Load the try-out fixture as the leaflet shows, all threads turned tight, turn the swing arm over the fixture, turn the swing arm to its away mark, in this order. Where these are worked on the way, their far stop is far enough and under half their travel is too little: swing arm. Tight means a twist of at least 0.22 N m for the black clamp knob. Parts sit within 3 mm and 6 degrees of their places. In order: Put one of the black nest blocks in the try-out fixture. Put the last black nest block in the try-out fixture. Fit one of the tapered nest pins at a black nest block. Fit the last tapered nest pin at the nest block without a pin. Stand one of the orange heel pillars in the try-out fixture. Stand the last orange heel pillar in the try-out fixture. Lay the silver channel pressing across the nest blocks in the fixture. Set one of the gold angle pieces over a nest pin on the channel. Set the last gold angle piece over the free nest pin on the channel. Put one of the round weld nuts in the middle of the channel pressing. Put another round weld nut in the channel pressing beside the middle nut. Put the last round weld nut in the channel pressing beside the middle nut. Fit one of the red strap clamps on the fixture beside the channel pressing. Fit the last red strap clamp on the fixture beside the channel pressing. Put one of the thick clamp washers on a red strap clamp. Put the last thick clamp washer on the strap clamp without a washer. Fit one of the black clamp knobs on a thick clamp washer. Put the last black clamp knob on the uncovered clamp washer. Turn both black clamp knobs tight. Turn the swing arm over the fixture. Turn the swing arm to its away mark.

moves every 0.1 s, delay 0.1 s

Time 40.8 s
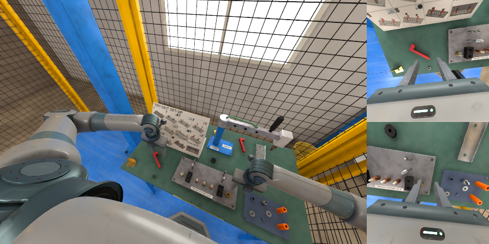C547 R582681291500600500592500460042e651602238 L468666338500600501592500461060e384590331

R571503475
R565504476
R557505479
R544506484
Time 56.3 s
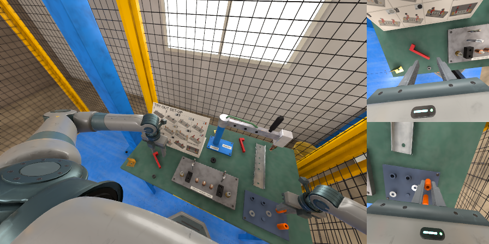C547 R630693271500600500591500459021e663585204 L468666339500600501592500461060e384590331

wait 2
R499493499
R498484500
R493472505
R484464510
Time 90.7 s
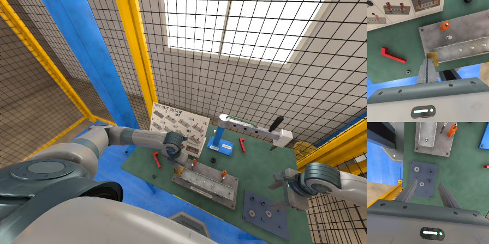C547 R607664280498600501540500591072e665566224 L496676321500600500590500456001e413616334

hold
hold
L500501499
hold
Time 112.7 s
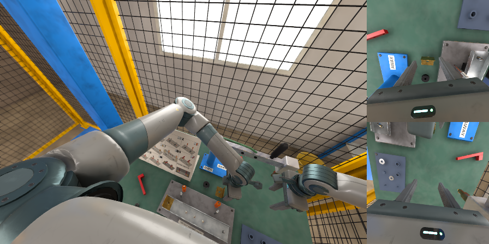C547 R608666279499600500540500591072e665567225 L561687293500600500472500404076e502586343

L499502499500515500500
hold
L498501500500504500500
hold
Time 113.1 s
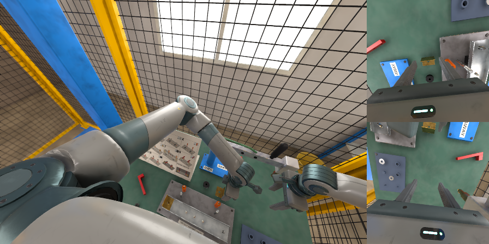C547 R608666279499600500540500591072e665567225 L561688293500600500460500408076e503585343

hold
hold
L499504499
L499509499
L499517499
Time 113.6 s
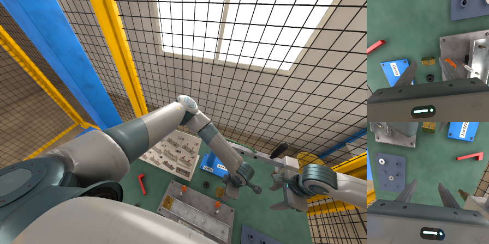C547 R608666279499600500540500591072e665567225 L561689293500600500459500409076e504585343

L499523500
L499524500
L499520500
L499513500
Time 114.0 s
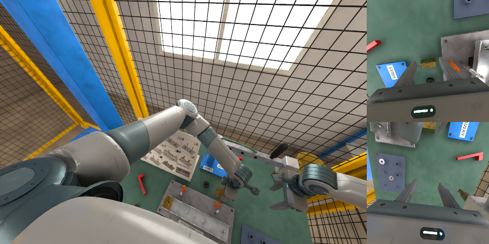C547 R608666279499600500540500591072e665567225 L561695293500600500460500409076e503590341

hold
hold
hold
L498501499500501500460
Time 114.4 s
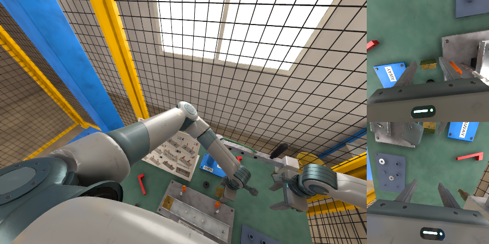C547 R608666279499600500540500591072e665567225 L561697293500600500459500409076e503591341

L498501499500500500460
L499501499500500500460
L499501500500500500490
L499501500500500500490
L499501500500500500490
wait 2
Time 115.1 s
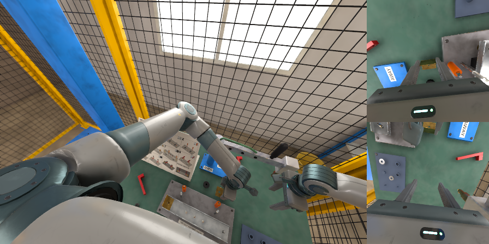C547 R608666279499600500540500591072e665567225 L561697293500600500459500409053e503591341

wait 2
L499493499
L499482499
L498463497e502472510
L497447493e503462513
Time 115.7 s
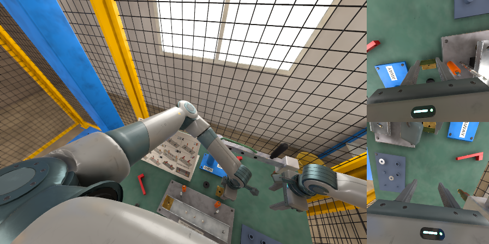C547 R608666279499600500540500591072e665567225 L561692293500600500459500409053e503588342

L496437486e506458511
L494435475e510458507
L492443461
L489455448500500500500
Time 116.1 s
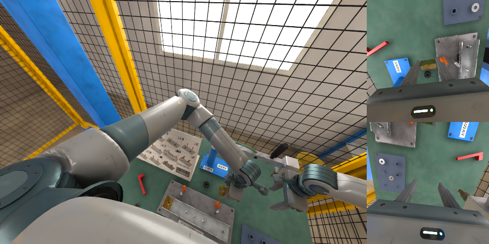C547 R608666279499600500540500591072e665567225 L560673286500600500459500409053e506576344

L488473436
L486489430
L486503428
L486513432e530533464
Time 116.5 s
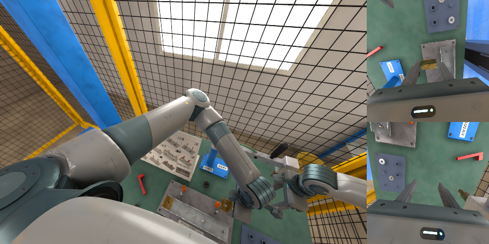C547 R608666279499600500540500591072e665567225 L556666266500600500459500409053e516577337

L489520443e517548466
L491524456499500500500e502558471
L493523472e495548480
L495519484e495531488
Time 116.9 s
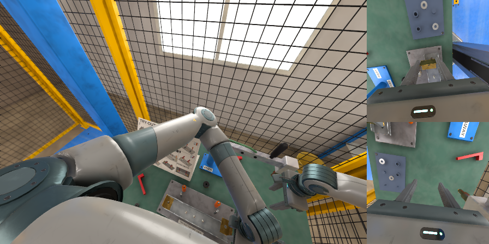C547 R608666280499600500540500591072e664567226 L553673251500600500459500409053e519593327

L497512493
L499507497
hold
L499502499
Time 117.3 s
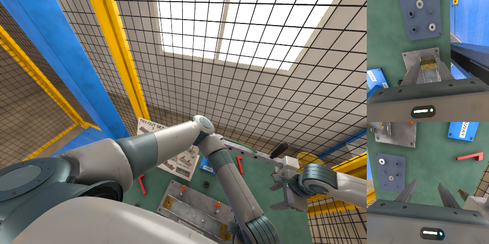C547 R608666280499600500540500591072e665567225 L553676249500600500459500409053e519596325

hold
hold
hold
L499504500501500500500e498505498
L499507500e495511497
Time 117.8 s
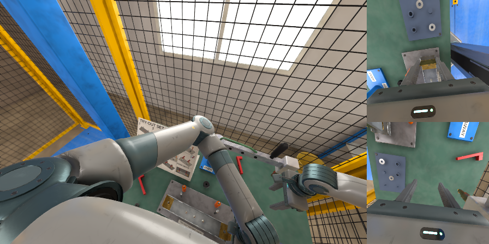C547 R608666280499600500540500591072e665567226 L553676249500600500459500409053e519597325

L499510499e493516496
L499512499e491518496
L498513500
L498513500
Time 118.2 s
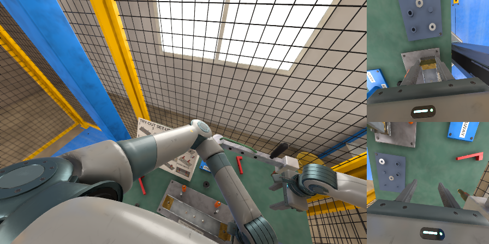C547 R608666280499600500540500591072e665567226 L553679249500600500459500409053e516603324

L498513500
L499512499
L499510499
L499507499
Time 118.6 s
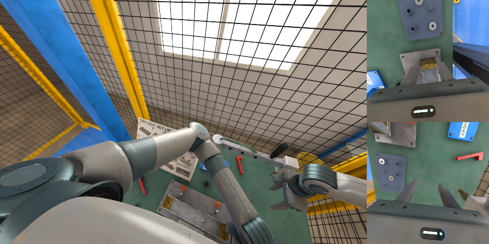C547 R608666280499600500540500591072e665567226 L553683249500600500459500409053e515605323

hold
hold
hold
L498502500500500500511
hold
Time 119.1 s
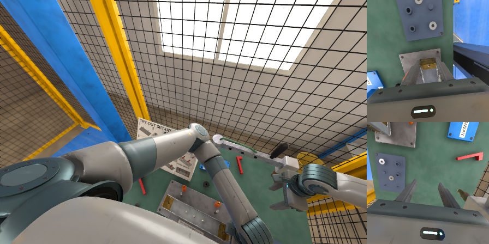C547 R608666280499600500540500591072e665567226 L553684249500600500459500409061e515605323

hold
hold
L499496499
L499489499
L499474500
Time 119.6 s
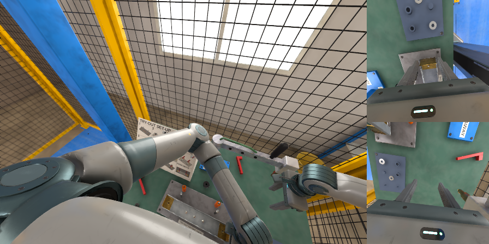C547 R608666280499600500540500591072e665567226 L553684249500600500459500409064e515605323

L499458501
L497443504
L494435508
L490432514500500501480
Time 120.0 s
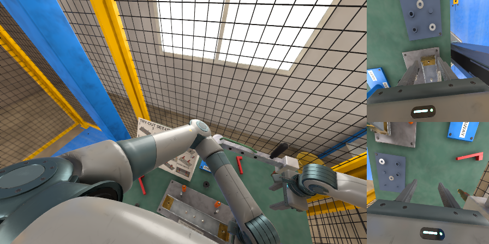C547 R608666280499600500540500591072e665567226 L553670250500600500459500409064e517597327

L487433522501501501500
L482437532501503501500
L478444541502506501500
L474453549502508501500
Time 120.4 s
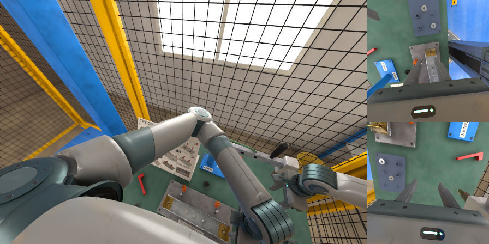C547 R608666280499600500540500591072e664567226 L549649257500600501458500409044e514584335

L470462555503510502500
L467471560503511502500
L466478563503511502500
L465484565502511502500
